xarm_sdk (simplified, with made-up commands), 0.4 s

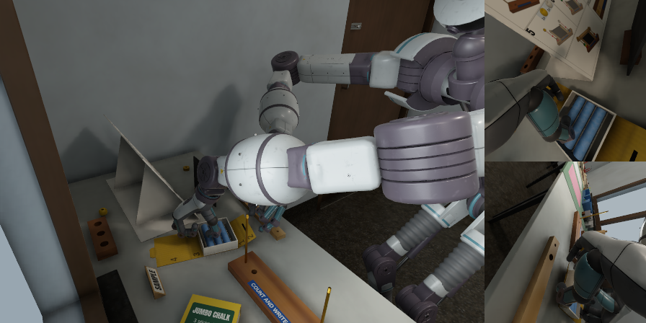R 654 -59 818, 61 8 -79, -11 99 2, 38, tips 23 18 143, 22 98 145, 8 54 93. L 830 -45 796, -19 9 -98, -89 41 21, 25, tips 24 -27 133, 25 -89 135, 8 -54 93. Base. Camera 874 630 1400, -21 -86 -46, -97 23 2
right.set_servo_cartesian([654.4, -58.7, 817.8, 178.9, 37.7, -174.6])
right.set_gripper_position(270)
right.move_thumb(22.6, 18.0, 143.5)
right.move_index(22.5, 98.2, 144.9)
right.move_middle(8.4, 54.2, 93.2)
left.set_servo_cartesian([829.6, -44.6, 796.3, 168.1, 0.2, -114.6])
left.set_gripper_position(176)
left.move_thumb(23.9, -26.9, 132.9)
left.move_index(25.0, -89.5, 135.2)
left.move_middle(8.1, -54.4, 93.3)
base.move(0.0, 0.0, 0.0)

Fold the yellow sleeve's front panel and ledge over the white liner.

right.set_servo_cartesian([668.7, -58.2, 799.5, 178.9, 37.6, -174.6])
right.move_thumb(22.5, 17.6, 143.8)
right.move_index(22.5, 98.6, 144.9)
right.move_middle(8.4, 54.2, 93.8)
left.set_servo_cartesian([829.6, -44.6, 789.3, 168.3, 0.3, -114.5])
left.set_gripper_position(174)
left.move_thumb(25.1, -27.6, 134.4)
left.move_index(25.0, -89.6, 135.3)
left.move_middle(8.1, -54.4, 93.4)
